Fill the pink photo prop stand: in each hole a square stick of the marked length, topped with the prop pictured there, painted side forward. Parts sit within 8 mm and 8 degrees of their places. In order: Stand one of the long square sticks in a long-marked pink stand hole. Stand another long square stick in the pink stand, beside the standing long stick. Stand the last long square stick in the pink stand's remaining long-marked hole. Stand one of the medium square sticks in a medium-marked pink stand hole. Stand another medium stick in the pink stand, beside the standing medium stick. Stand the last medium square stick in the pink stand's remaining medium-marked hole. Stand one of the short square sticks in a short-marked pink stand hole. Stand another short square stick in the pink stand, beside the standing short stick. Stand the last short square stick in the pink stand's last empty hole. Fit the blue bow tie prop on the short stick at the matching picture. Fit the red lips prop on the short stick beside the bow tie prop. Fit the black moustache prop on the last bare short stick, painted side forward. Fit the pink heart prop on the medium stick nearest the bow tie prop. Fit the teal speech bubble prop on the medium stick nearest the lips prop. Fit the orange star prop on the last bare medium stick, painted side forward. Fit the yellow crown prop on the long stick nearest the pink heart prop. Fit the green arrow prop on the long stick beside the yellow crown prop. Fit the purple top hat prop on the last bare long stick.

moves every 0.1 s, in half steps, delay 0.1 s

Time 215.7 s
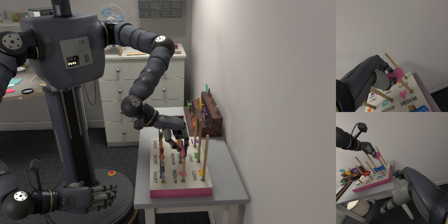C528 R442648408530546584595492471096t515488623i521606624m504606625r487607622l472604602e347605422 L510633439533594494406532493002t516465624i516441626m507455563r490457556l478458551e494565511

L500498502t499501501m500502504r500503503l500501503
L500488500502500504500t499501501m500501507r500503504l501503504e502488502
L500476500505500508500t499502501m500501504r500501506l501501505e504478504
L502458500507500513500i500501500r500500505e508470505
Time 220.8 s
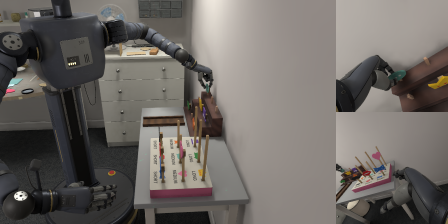C528 R442648408530546584595492471096t515488623i521606624m504606625r487607622l472604602e347605421 L553640597521598501402521494004t515467625i516439626m506456574r490460566l479461560e461574647

L498500500
Lt500495500i501505500
Lt500494500i501506500
Lt500494500i501506500
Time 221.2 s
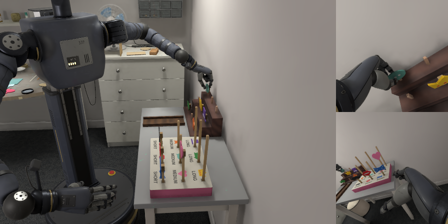C528 R442648408530546584595492471096t515488623i521606624m504606625r487607622l472604602e347605422 L552640597521598501402521494000t515464625i516442626m506456574r490460566l479461560e461574647

Lt500494499i500502499
Lt500497499i500505499
Lt500493497i501509497m500500498r500500499l500500499
Li502511497m500500497r500500497l500500497
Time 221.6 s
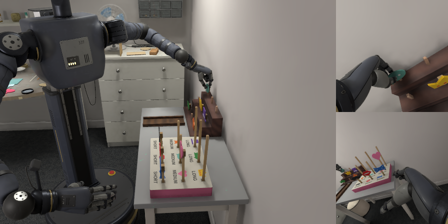C528 R442648408530546584595492471096t515488623i521606624m504606625r487607622l472604602e347605422 L552640597521598501402521494000t515461625i516442626m506456574r490460566l479461560e461574647

L500502502t501493498m500500497
Lt501493498m500500497r500500497l501500497
Lt501492498i501509497m500500497r500500497l501499498
Lm500500497l501499498
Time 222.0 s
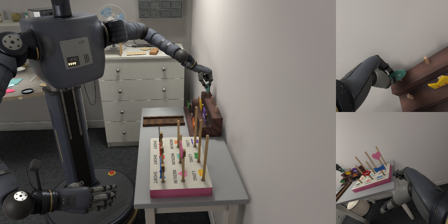C528 R442648408530546584595492471096t515488623i521606624m504606625r487607622l472604602e347605422 L552640597521598501402521494000t515460624i517445626m506456570r490460562l479460556e461574647

L500502500m500500497r500500497l500500498
L500492500
L500480500t501492497m500500497r500499497l500500498
L500464500
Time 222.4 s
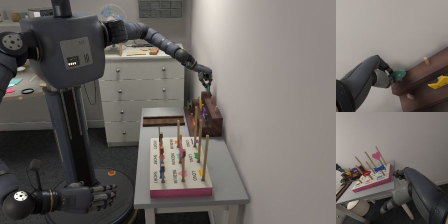C528 R442648408530546584595492471096t515488623i521606624m504606625r487607622l472604602e347605422 L552639597521598501402521494000t515460624i516445626m506456567r491460559l479460554e461574647

L500452498m500500497l500499498
L495450490r499499498
L492454479
L486464453m500499499r499499499l500499499
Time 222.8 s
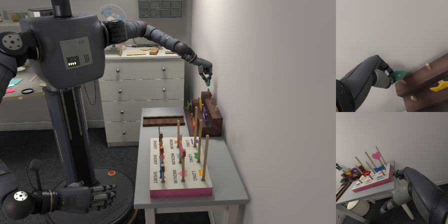C528 R442648408530546584595492471096t515488623i521606624m504606625r487607622l472604602e347605421 L551628595521598501402521494000t515460624i516445626m506456564r490458557l479459552e460570648

L478476430e533502489
L473478414498498500500e545506484
L468476406e558500477
L468476404e572488470
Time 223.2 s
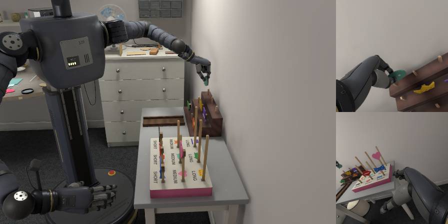C528 R442648408530546584595492471096t515488623i521606624m504606625r487607622l472604602e347605421 L547623580521598500402521493000t515460624i516445626m506455563r490458556l478458551e466571646

L468476404e581486459
L468474404500500500500
L468472404
L468472404
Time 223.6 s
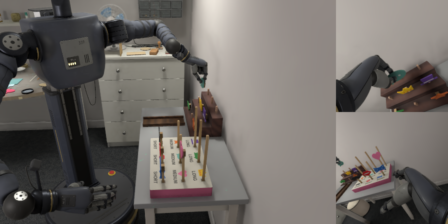C528 R442648408530546584595492471096t515488623i521606624m504606625r487607622l472604602e347605421 L539616556522598500403522493000t515460624i516445626m506455563r490458556l478458551e488566634

L468470406498500500500
L468468406
L468468406
L468468406e565450386
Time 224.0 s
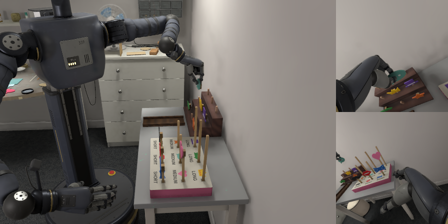C528 R442648408530546584595492471096t515488623i521606624m504606625r487607622l472604602e347605421 L532610535522598499403522493000t515460624i516445626m506455563r490458556l478458551e506557613

L468470404500500500500
L468476404
L466486403498500500500
L468496402e519476374
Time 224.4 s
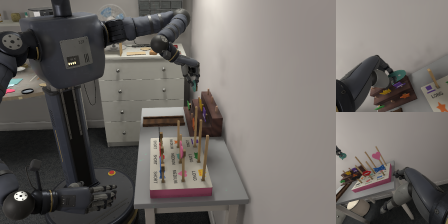C528 R442648408530546584595492471096t515488623i521606624m504606625r487607622l472604602e347605422 L524605514522598499403522492000t515460624i516445626m506455563r490458556l478458551e516549587

L468504402e510480375
L466514403498500500500
L466524405e494504382
L468532408e484494385
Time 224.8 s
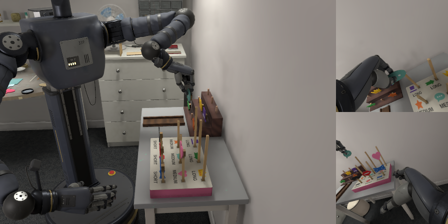C528 R442648408530546584595492471096t515488623i521606624m504606625r487607622l472604602e347605421 L518607495522598498403522492000t515460624i516445626m506455563r490458556l478458551e518546567

L470538410498500498500e477498390
L471542412e473516398
L471542414e472532408
L476542430498500500500e474534426
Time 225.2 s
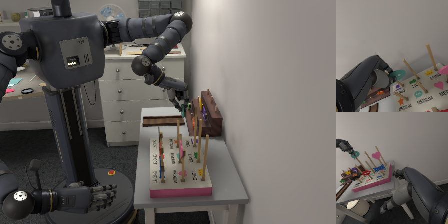C528 R442648408530546584595492471096t515488623i521606624m504606625r487607622l472604602e347605421 L510617473523597498403523491000t515460624i516445626m506455563r490458556l478458551e512549538

L482542449e477528446
L492536473
L497526492
L500512500
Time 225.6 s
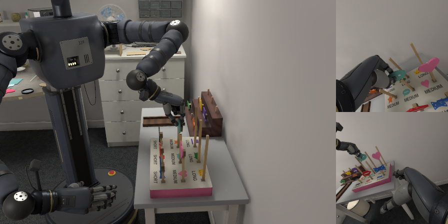C528 R442648408530546584595492471096t515488623i521606624m504606625r487607622l472604602e347605421 L508624465523597498403522491000t515460624i516445626m506455563r490458556l478458551e508554530

hold
hold
hold
hold
L500504500502500496500
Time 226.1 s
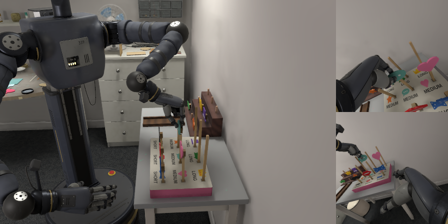C528 R442648408530546584595492471096t515488623i521606624m504606625r487607622l472604602e347605421 L508625465523597497403522491000t515460624i516445626m506455563r490458556l478458551e508555530

L498508500501500494500
L498514500501500494500
L500516500
L500516500
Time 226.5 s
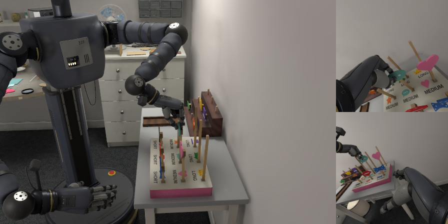C528 R442648408530546584595492471096t515488623i521606624m504606625r487607622l472604602e347605421 L508627465526596498404526491000t515460624i516445626m506455563r490458556l478458551e508556528

L500514500
L498510500
hold
hold
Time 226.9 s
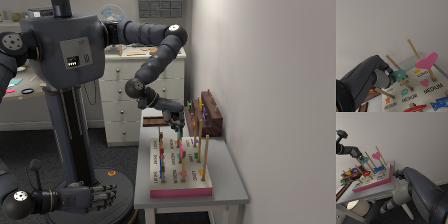C528 R442648408530546584595492471096t515488623i521606624m504606625r487607622l472604602e347605421 L508629465527596498404526491000t515460624i516445626m506455563r490458556l478458551e507558527

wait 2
L504508502
L506514501
L506516501
L504516502
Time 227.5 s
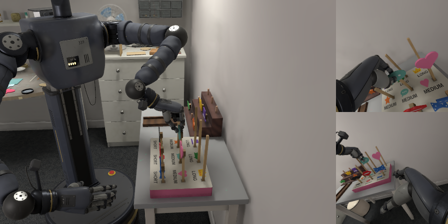C528 R442648408530546584595492471096t515488623i521606624m504606625r487607622l472604602e347605421 L508631465527596498404526491000t515460624i516445626m506455563r490458556l478458551e507559528

L500516502
L498516500
L498516500500500500500
hold
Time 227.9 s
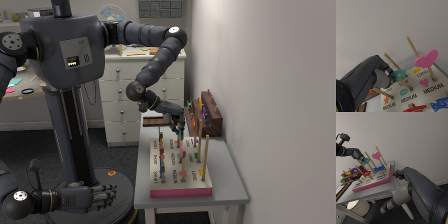C528 R442648409530546584595492471096t515488623i521606624m504606625r487607622l472604602e347605421 L508632465527596498404527491000t515460624i516445626m506455563r490458556l478458551e507560527

hold
L500514502
hold
hold
hold
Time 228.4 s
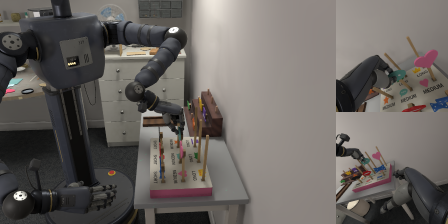C528 R442648409530546584595492471096t515488623i521606624m504606625r487607622l472604602e347605422 L508632465528596497404528491000t515460624i516445626m506455563r490458556l478458551e507560527

L502508502e498494498
L502502502t501494498i501506498r500499500e500492500
Lt500498499i500502499
L500502500t500501500i500499500r500501500
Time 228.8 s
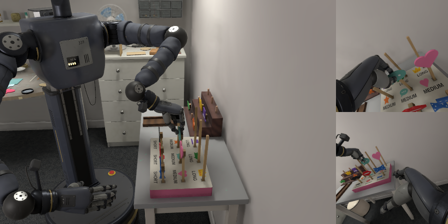C528 R442648408530546584595492471096t515488623i521606624m504606625r487607622l472604602e347605421 L508632465527596498404527491000t515460624i516445626m506455563r490457556l478458551e507559527

Lt500502500i500498500r500501500
Lt500503500i500497500
Lt500504500i499496500
Lt500505500i499494499m500502503r500500503l500501504
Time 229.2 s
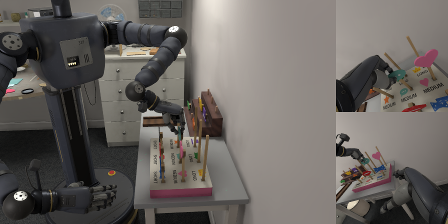C528 R442648408530546584595492471096t515488623i521606624m504606625r487607622l472604602e347605421 L508632465527596498404527491000t515463624i516442626m506455563r490458556l478458551e507559527

L502500500m500501503r500501504l500501503
Lm500501508r500501507l501502506
Li500500501l500501503
L500498500m500500504r500500504l500500503
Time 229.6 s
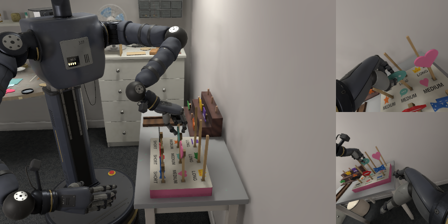C528 R442648408530546584595492471096t515488623i521606624m504606625r487607622l472604602e347605421 L508633465527596498404527491005t515467624i515437625m506457569r490460562l478460556e507559527

L500488500500500502500m500500502r500500502l500500502
L500474500502502504500m500500502r500500502
L500456500505504508500t500501501
L502444504505504510500m500500502l501500501
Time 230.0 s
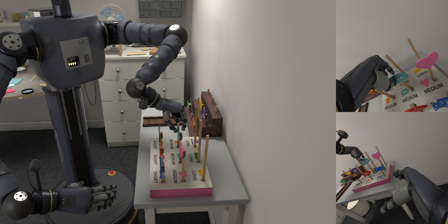C528 R442648408530546584595492471096t515488623i521606624m504606625r487607622l472604602e347605421 L508629465525597499403525493004t515467624i515438626m506457572r490460565l478461558e508558528

L505450518504502506500
L511460537e515470537
L517466563e523466560
L523468584500500502500
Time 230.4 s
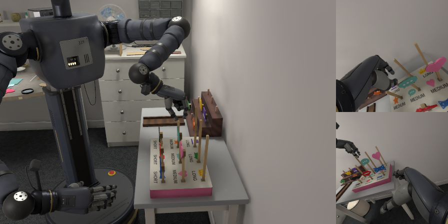C528 R442648408530546584595492471096t515488623i521606624m504606625r487607622l472604602e347605422 L510618471521598501402522495005t515468625i516438626m506457574r490460566l479461559e510551534

L526474596
L529484602
L529498602e517494603
L529510602e511502607
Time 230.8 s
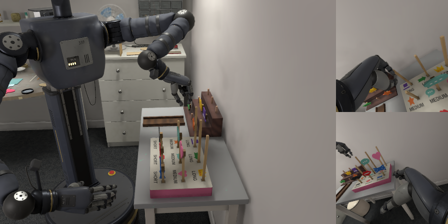C528 R442648408530546584595492471096t515488623i521606624m504606625r487607622l472604602e347605421 L516614492521598501402521495005t515468625i516438626m506457574r490460566l479461559e516547555

L528522598e505512606
L526534596e499520604
L526546592e492528599
L523558584
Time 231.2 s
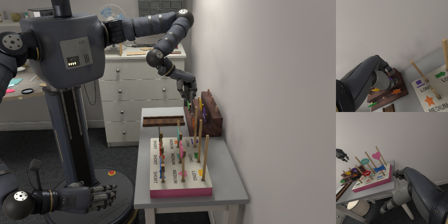C528 R442648408530546584595492471096t515488623i521606624m504606625r487607622l472604602e347605421 L523621516520598501402520495005t515468625i516438626m506457574r490460566l479461559e517551584

L520570575e485554584
Re500500500 L518578569e480562576
L518584565e477554564
L517582561e476544552
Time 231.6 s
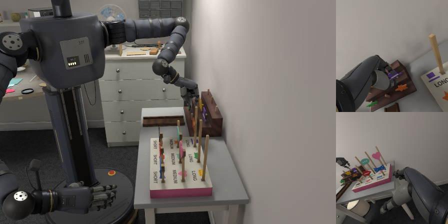C528 R442648408530546584595492471096t515488623i521606624m504606625r487607622l472604602e347605421 L526635530520598501402520495005t515468625i516438626m506457574r490460566l479461559e514560597

L514578549
L509570535
L506552520e497520506
L502530506
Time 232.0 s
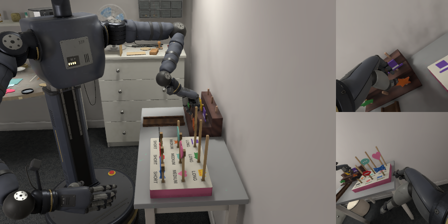C528 R442648409530546584595492471096t515488623i521606624m504606625r487607622l472604602e347605422 L529652540520598501402521495005t515468625i516438626m506457574r490460566l479461559e511567605

L500514502
hold
hold
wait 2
L500510500500502500500
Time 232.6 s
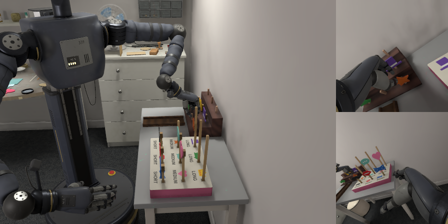C528 R442648408530546584595492471096t515488623i521606624m504606625r487607622l472604602e347605422 L529655540521598501402521495005t515468625i516438626m506457574r490460566l479461559e511569605

L500520500
L500530500
L500536498
L500534500
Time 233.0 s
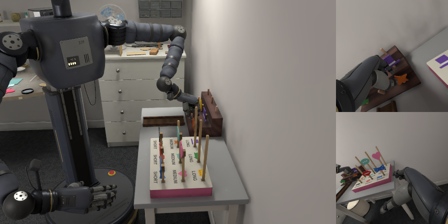C528 R442648408530546584595492471096t515488623i521606624m504606625r487607622l472604602e347605422 L529659540521598501402521495005t515468625i516438626m506457574r490460566l479461559e511571603

L498526500
L500512500500502498500
hold
L500500502500500500500
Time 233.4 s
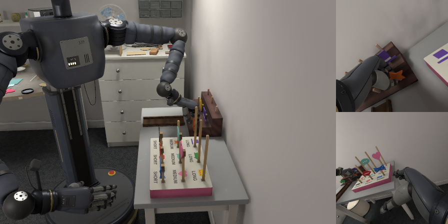C528 R442648408530546584595492471096t515488623i521606624m504606625r487607622l472604602e347605422 L529664540521598501402521496005t515468625i516438626m506457574r490460566l479461559e512573600

Lt500494500i500506500
L500500500t500493500
Li501507499
Lt500494499i501508499
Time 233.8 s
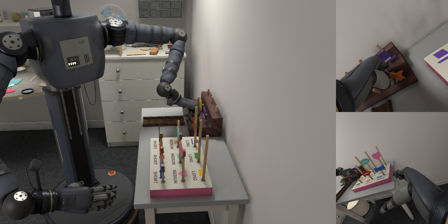C528 R442648408530546584595492471096t515488623i521606624m504606625r487607622l472604602e347605422 L529664540521598501402521496000t515464625i516441626m506457574r490460566l479461559e512573600

Li501506498
Lt501491497i502510496m500500498r500500498l500500498
Lt501490496i502511495m500500497r500500497
Lt501489496i502513496m500500497l501500497
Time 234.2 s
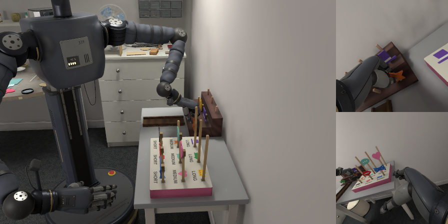C528 R442648408530546584595492471096t515488623i521606624m504606625r487607622l472604602e347605422 L529664540521598501402521496000t515462625i516442626m506457574r490460565l479461559e512573600

Lt500490497m500500497r500500497
Lm500500497r500500497l501499498
Lm500500497l500500498
L500498500m500500497r500500497l500500498
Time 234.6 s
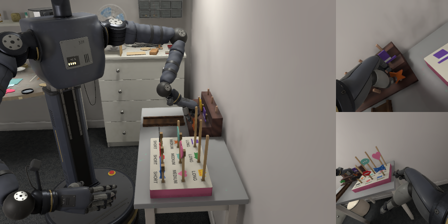C528 R442648408530546584595492471096t515488623i521606624m504606625r487607622l472604602e347605422 L529664540521598501402521496000t515461625i516442627m507457569r490460561l479460555e512573600

L500490500
L500478500m500500497r500499497l500499498
L498464500
L498454498
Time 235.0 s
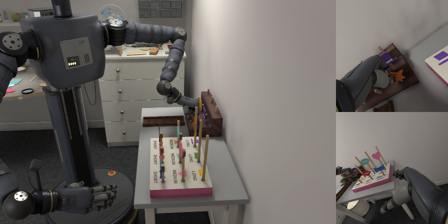C528 R442648408529546584595492471096t515488623i521606624m504606625r487607622l472604602e347605422 L529661540521598501402521496000t515461625i516443627m507457566r490459558l479460553e511573602

L495444490m500499498r500499498l500499498e497476514
L492438481
L483436461500498500500
L473436444t502491497m500499499r499498499
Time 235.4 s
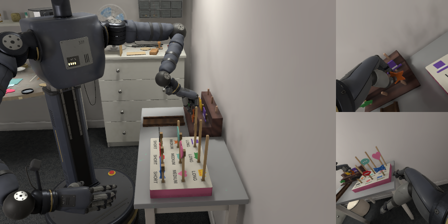C528 R442648408530546584595492471096t515488623i521606624m504606625r487607622l472604602e347605422 L528648537521598501402521496000t515460625i516445626m507456564r490458556l478458551e511568605

L468436432498498498500
L468438428e526486424
L466440427e523488416
L466440425500498498500e521488412
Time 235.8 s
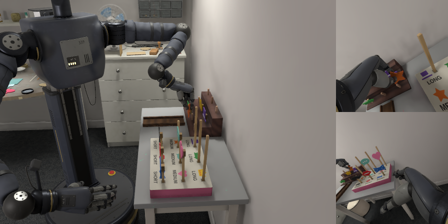C528 R442648408530546584595492471096t515488623i521606624m504606625r487607622l472604602e347605422 L521634522522598500403522494000t515461625i516445626m507455563r490457556l478458551e515566593

L463446423e516486404
L463450421498498498500
L461464419498498500500e504484399
Re500502500 L463480421498498500500e495466392
